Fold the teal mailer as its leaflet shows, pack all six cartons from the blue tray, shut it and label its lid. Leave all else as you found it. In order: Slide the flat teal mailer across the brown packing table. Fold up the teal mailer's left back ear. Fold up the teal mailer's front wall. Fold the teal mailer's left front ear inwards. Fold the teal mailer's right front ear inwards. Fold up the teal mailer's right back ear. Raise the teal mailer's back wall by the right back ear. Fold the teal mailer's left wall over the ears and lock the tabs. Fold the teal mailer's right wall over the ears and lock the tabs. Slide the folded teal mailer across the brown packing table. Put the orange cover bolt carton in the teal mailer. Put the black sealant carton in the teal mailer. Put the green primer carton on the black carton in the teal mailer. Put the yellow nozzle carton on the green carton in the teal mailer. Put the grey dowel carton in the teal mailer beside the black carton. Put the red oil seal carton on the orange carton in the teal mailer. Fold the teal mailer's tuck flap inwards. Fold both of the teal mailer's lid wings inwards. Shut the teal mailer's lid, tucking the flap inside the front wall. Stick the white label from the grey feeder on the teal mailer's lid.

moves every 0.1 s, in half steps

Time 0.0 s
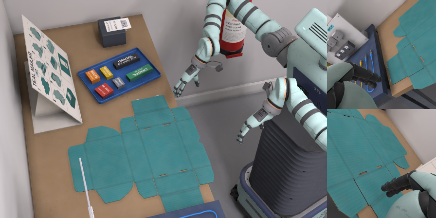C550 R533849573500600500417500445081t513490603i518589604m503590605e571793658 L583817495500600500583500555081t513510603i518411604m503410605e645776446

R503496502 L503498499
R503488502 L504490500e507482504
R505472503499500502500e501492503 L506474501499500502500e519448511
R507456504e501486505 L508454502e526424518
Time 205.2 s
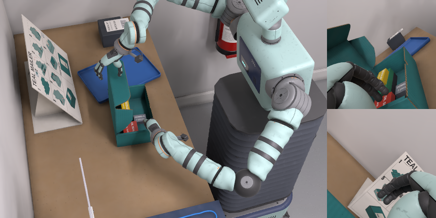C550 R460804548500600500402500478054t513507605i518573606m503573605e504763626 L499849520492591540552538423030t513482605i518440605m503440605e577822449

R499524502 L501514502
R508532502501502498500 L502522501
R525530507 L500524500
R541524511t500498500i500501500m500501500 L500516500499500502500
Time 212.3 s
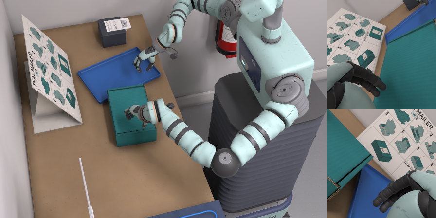C550 R487847602486599496403486479018t513525603i518554605m504556605e538814677 L484841526497600508579507439049t512492605i518430605m503430605e558804456

R489506602496500520500i500501500 L467486515480478492500
R489506602495498523500 L482490508488486495500
R490506600495498523500 L496494501
R491506595493500525500
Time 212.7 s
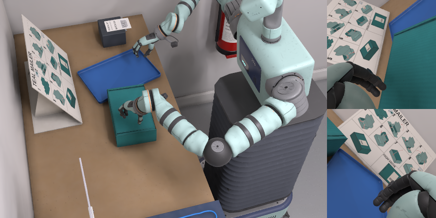C550 R484848624470595492407469478021t513523604i518557605m504557605e559799691 L480840527500600500584500446049t512492605i518430605m503430605e552799462

R490506598494500527500
R489508604493500530500
R488510607491502530500
R490510606491502532500
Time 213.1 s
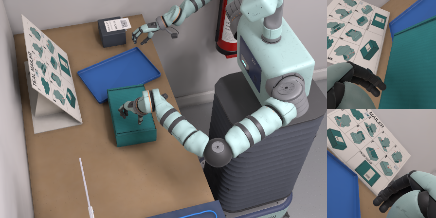C550 R480849647450586486417449479021t513523604i518557605m504557605e580803694 L480840527500600500584500446049t512492605i518430606m503430605e552800462

R491510602492500534500
R491510595491500537500
R490510592489500537500
R490510585488500535500
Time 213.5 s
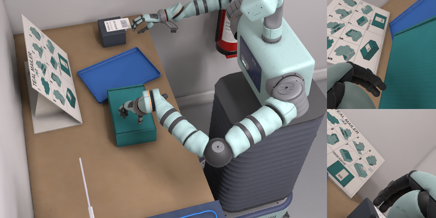C550 R477851668430569480434427482021t513523604i518557605m504557605e593820688 L480840527500600500584500446049t512492605i518430605m503430605e552800462

R492510580490500535500
R494510578490500535500
R493508570490500533500
R496502541494500521500
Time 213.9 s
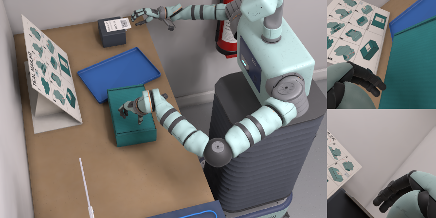C550 R475853684416548476453413487021t513523604i518557605m504557605e590833680 L480840527500600500584500446049t512492605i518430606m503430605e552800462

hold
hold
R503496497
hold
hold
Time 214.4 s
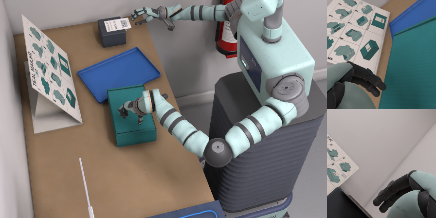C550 R475853684415547476454412487021t513523604i518557605m504557605e589834679 L480840527500600500584500446049t512492605i518430605m503430605e552800462

hold
L501498497
hold
hold
R484498490
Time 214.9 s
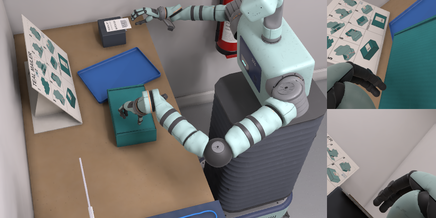C550 R474853684415547476454412487021t513523604i518557605m504557605e589834679 L480840527500600500584500446049t512492605i518430605m503430605e552800462

R465500484501502502500
R465498484
R474496490
R488496495
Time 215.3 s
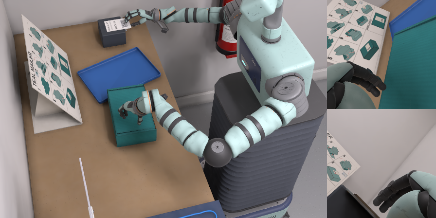C550 R467853681415547476455412487021t513523604i518557605m504557605e582836678 L480840527500600500584500446049t512492605i518430605m503430605e552800462

hold
hold
Rt500504500i500495500m500495500
R501496497
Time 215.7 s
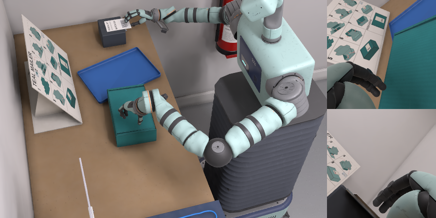C550 R467853681415547477455412487017t513524604i518554605m504554605e582836678 L480840527500600500584500446049t512492605i518430606m503430605e552800462

Rt500504500i500495500m500495500
Rt500504500i500495500m500495500
Ri500495500m500495500
Rt500503500i500495500m500495500
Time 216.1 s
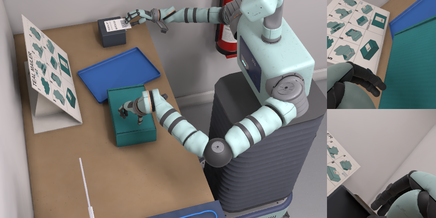C550 R467853681415547477455412487007t513529604i518548605m504548606e582836678 L480840527500600500584500446049t512492605i518430606m503430605e552800462

Rt500504500i500495500m500494500
Ri500494500m500494500
Rt499504500i500497500m500499499
Rt499504500i500500499
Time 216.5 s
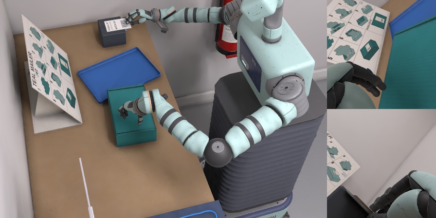C550 R467853681415547477455412487001t513531605i518544606m504545606e582836678 L480840527500600500584500446049t512492605i518430605m503430605e552800462

R502498499t500504499i500494498m500496498
Rt502514494i499488495m500492497
Rt503523489i498482492m500490496
Rt503525487i498482491m501490495
hold
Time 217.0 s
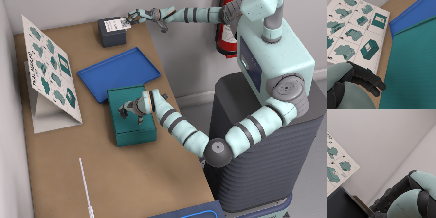C550 R467853681415546477455411487000t513533604i518542605m503544605e582836678 L480840527500600500584500446049t512492605i518430605m503430605e552800462

hold
hold
R502488499m498489495
R501474497
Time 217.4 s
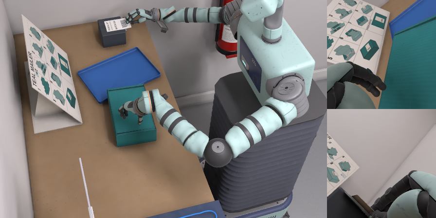C550 R467852681415546476455411488000t513534603i517543606m504543605e582836678 L480840527500600500584500446049t512492605i518430606m503430605e552800462

R502456499
R507436502
R513418502
R517412494
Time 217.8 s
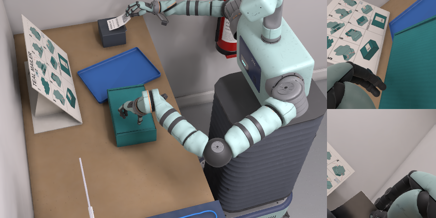C550 R468840682415547477455412487000t512535603i517542605m501542605e585830683 L480840527500600500584500446049t512492605i518430606m503430605e552800462

R520426464t504521489i499481490m503492495
R520450431
R515474409
R512488400
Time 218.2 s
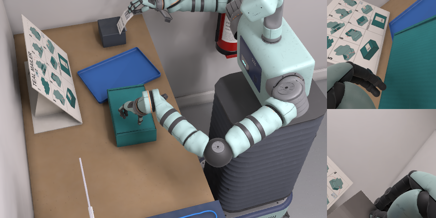C550 R471829669415547477454412487000t513535603i517542605m505542605e591828683 L480840527500600500584500446049t512492605i518430606m503430605e552800462

R512494393
R512494393
R512494393500500500500
R512492393
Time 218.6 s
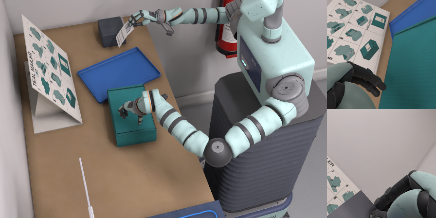C550 R473828645415547478454412488000t513535603i517542605m505542605e591837676 L480840527500600500584500446049t512492605i518430605m503430605e552800462

R510492394498500501500
R510492394e474544458
R510492394500500500500e469542455
R510494394e466544446
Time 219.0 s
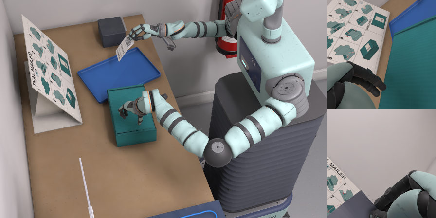C550 R475827622414547478455412489000t513535603i517542605m505542605e586847666 L480840527500600500584500446049t512492605i518430606m503430605e552800462

R510494394e465544438
R510496394500500500500e467542429
R510498394
R510498394
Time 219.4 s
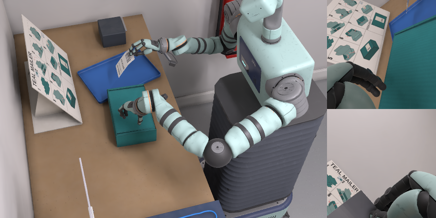C550 R476827598414547479455412489000t513535603i517542605m505542605e580857650 L480840527500600500584500446049t512492605i518430605m503430605e551800462

R510500394500500500500
R508504394e481522414
R508508394e470510438
R510510396t503520490m499491495e461504452
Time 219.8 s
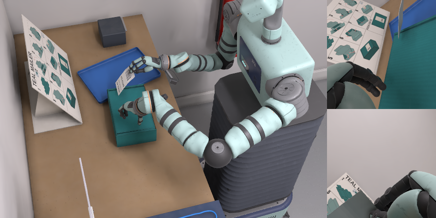C550 R478829575414547480455412490000t513535603i517542605m505542605e575862631 L480840527500600500584500446049t512492605i518430606m503430605e552800462

R510512396500500500500e455500458
R509514405e452496463
R507508443e468496479
R505500482
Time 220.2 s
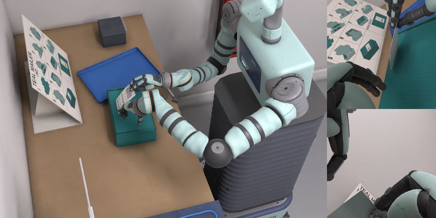C550 R479832556414546480455411490000t513535603i517542605m502542605e567862623 L480840527500600501584500446049t512492605i518430606m503430605e552800462

hold
hold
hold
hold
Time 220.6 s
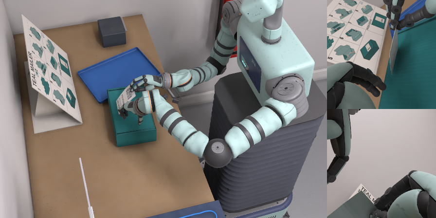C550 R479831556414547480455412490000t513535603i517542605m502542605e567862623 L480840527500600500584500446049t512492605i518430605m503430605e552800462

R501500502
R499500503
hold
hold
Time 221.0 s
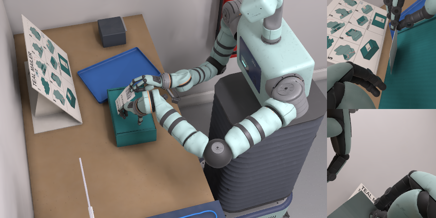C550 R479832556414547480455412490000t513535603i517542605m502542605e567862623 L480840527500600501584500446049t512492605i518430606m503430605e552800462

hold
R510508505e499498515
R518520509502500499500e499498530
R520520508e505498523
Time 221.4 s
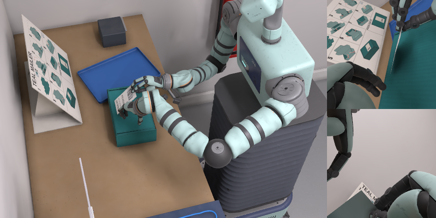C550 R481834557414547480454412489000t513535603i517542605m502542605e567861627 L480840527500600501584500446049t512492605i518430605m503430605e552800462

R519516507t502520490m502492495e513500513
R518516505e518502509
R516518503499500503500e517502507 L500498506
R516520503497500505500e518502509 L486498542498502501500
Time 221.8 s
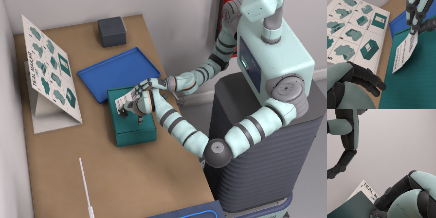C550 R484839558414546480455411489000t513535603i517542605m506542605e571862629 L480840527500600501584500446049t512492605i518430606m503430605e551800463

R516522503498500507500e516500510 L473500578498504501500
R514526504500500506500 L469504592
R512526505499500504500 L472512589501504502500
R511526503499500504500 L480520574
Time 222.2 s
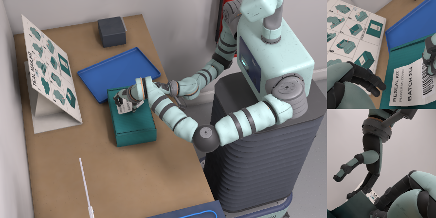C550 R487844559412542480459409490000t513535603i517542605m506542605e575862631 L473842545501600500582499443049t512492605i518430606m503430605e543800479

R509524501m498490494 L487524557
R506514500499500503500 L491528538
L495530523
L499528511
